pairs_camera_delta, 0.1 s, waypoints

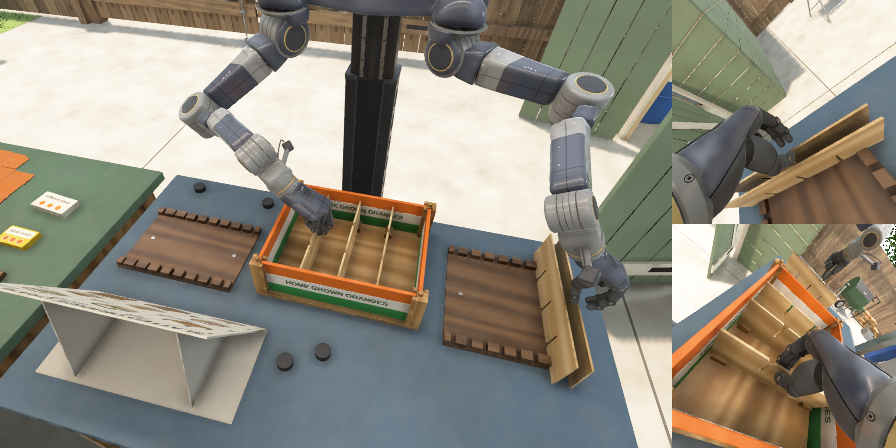R -45 11 900, 4 72 69, 96 15 -21, 0, tips 15 38 124, 24 53 125, 8 53 125, -10 43 56, -22 42 51. L 496 153 738, -1 69 73, -97 -19 16, 13, tips 15 -33 124, 23 -60 125, 6 -61 125, -10 -40 66, -21 -39 59. Base. Camera 749, 1 -68 -73

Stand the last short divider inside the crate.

R: position x=+0 y=+0 z=-1 thumb thumb_x=+0 thumb_y=-1 thumb_z=+0 index index_x=+0 index_y=+0 index_z=+0 middle middle_x=+0 middle_y=+0 middle_z=+0 ring ring_x=+0 ring_y=+0 ring_z=+0 little little_x=+0 little_y=+0 little_z=+0 | L: position x=-1 y=+4 z=+5 rotation rx=-0.2 ry=+0.2 rz=+0.1 thumb thumb_x=+0 thumb_y=+0 thumb_z=+0 index index_x=+0 index_y=+0 index_z=+0 middle middle_x=+0 middle_y=+0 middle_z=+0 ring ring_x=+0 ring_y=+0 ring_z=+0 little little_x=+0 little_y=+0 little_z=-2 | base forward=-1 left=+0 turn_left=+0.0
